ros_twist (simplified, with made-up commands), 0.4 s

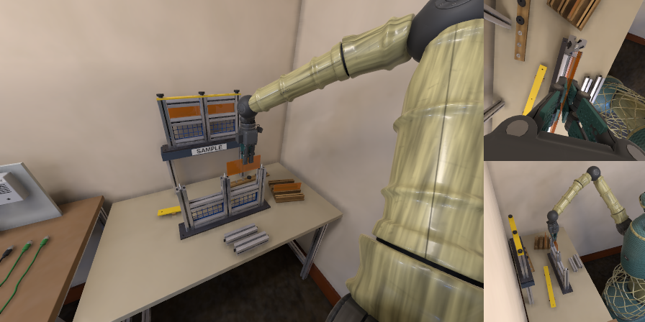R 662 -396 318, 0 0 -100, -99 11 0, 5. Base. Head -31 30. Camera 128 -47 678, 74 -44 -50, -51 -86 0

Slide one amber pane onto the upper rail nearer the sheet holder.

twist: {linear: {x: 0.000, y: 0.002, z: -0.025}, angular: {x: 0.00, y: 0.00, z: 0.00}}
gripper: {position: 0.000}
cmd_vel: {linear: {x: 0.000, y: 0.000}, angular: {z: 0.000}}
head: {pan: 0.00, tilt: 0.00}
